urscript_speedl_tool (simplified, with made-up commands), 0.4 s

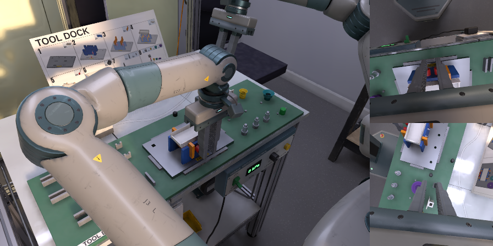R 114 451 791, -21 94 -27, -73 4 69, 24. L 70 560 543, 0 100 0, -79 0 -61, 22. Base. Camera 1485, 1 65 76, 100 -2 0

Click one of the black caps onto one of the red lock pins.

right: speedl(in_tool([0.128, 0.128, 0.145, 0.09, 0.49, -0.20]), a=5)
right: rq_move(207)
left: speedl(in_tool([0.000, 0.001, 0.000, 0.00, 0.00, 0.00]), a=5)
left: rq_move(212)
set_base([0.000, 0.000, 0.000])
